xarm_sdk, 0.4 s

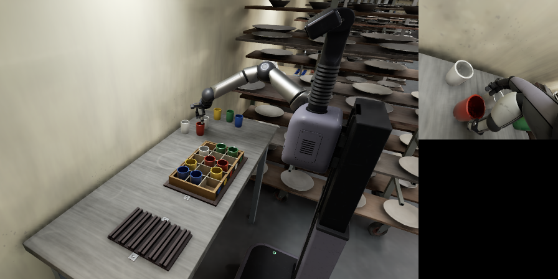R 627 -239 95, -1 0 -100, 71 -71 0, 63, tips 13 1 105, 20 77 105, 6 77 106, -8 34 55. Base. Camera 37 860 696, 37 -78 -50, -89 -45 4
arm.set_servo_cartesian([627.0, -239.2, 95.2, -179.8, 0.2, 45.1])
arm.set_gripper_position(662)
arm.move_thumb(12.6, 1.4, 104.5)
arm.move_index(20.1, 76.8, 105.4)
arm.move_middle(5.6, 76.8, 105.6)
arm.move_ring(-8.2, 33.9, 55.2)
base.move(0.0, 0.0, 0.0)

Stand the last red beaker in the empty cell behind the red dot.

arm.set_servo_cartesian([627.5, -238.9, 84.3, -179.8, 0.2, 45.1])
arm.set_gripper_position(583)
arm.move_thumb(12.6, 6.0, 104.5)
arm.move_index(20.1, 72.8, 105.4)
arm.move_middle(5.6, 72.3, 105.6)
arm.move_ring(-8.2, 33.9, 55.3)
base.move(0.0, 0.1, 0.0)
